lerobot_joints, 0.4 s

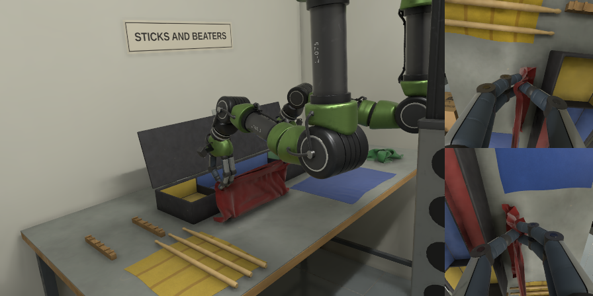R joints -10 -10 115 -7 -65 -169, 461 -163 943, 0 0 -100, -100 0 0, 0, tips 0 -7 145, 12 5 146, -12 4 147. L joints -12 -10 115 -9 -66 -167, 459 154 944, 0 0 -100, 100 1 0, 0, tips 0 7 146, 12 -3 147, -12 -4 147. Torso joints 750. Base. Camera -289 822 1295, 72 -65 -24, -68 -73 -8
{"right_j1.pos": -10.4, "right_j2.pos": -9.7, "right_j3.pos": 114.6, "right_j4.pos": -7.0, "right_j5.pos": -65.4, "right_j6.pos": -169.1, "right_grip.pos": 0, "right_thumb_x.pos": 0.0, "right_thumb_y.pos": -7.3, "right_thumb_z.pos": 145.2, "right_index_x.pos": 11.5, "right_index_y.pos": 4.7, "right_index_z.pos": 146.3, "right_middle_x.pos": -11.5, "right_middle_y.pos": 4.2, "right_middle_z.pos": 146.6, "left_j1.pos": -12.2, "left_j2.pos": -9.7, "left_j3.pos": 114.7, "left_j4.pos": -8.7, "left_j5.pos": -65.9, "left_j6.pos": -166.6, "left_grip.pos": 0, "left_thumb_x.pos": 0.0, "left_thumb_y.pos": 7.5, "left_thumb_z.pos": 145.5, "left_index_x.pos": 11.5, "left_index_y.pos": -3.3, "left_index_z.pos": 147.3, "left_middle_x.pos": -11.5, "left_middle_y.pos": -4.0, "left_middle_z.pos": 146.8, "t1.pos": 750.1, "forward.pos": 0.0, "left.pos": 0.0, "turn_left.pos": 0.0}

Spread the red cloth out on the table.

{"right_j1.pos": -11.8, "right_j2.pos": -16.0, "right_j3.pos": 114.1, "right_j4.pos": -8.4, "right_j5.pos": -59.0, "right_j6.pos": -166.6, "right_grip.pos": 0, "right_thumb_x.pos": 0.0, "right_thumb_y.pos": 21.7, "right_thumb_z.pos": 127.2, "right_index_x.pos": 11.5, "right_index_y.pos": -17.0, "right_index_z.pos": 133.9, "right_middle_x.pos": -11.5, "right_middle_y.pos": -18.8, "right_middle_z.pos": 133.5, "left_j1.pos": -13.7, "left_j2.pos": -15.9, "left_j3.pos": 114.2, "left_j4.pos": -10.3, "left_j5.pos": -59.5, "left_j6.pos": -163.7, "left_grip.pos": 0, "left_thumb_x.pos": 0.0, "left_thumb_y.pos": -21.5, "left_thumb_z.pos": 127.3, "left_index_x.pos": 11.5, "left_index_y.pos": 22.0, "left_index_z.pos": 132.8, "left_middle_x.pos": -11.5, "left_middle_y.pos": 19.2, "left_middle_z.pos": 133.5, "t1.pos": 750.1, "forward.pos": -0.1, "left.pos": 0.0, "turn_left.pos": 0.0}
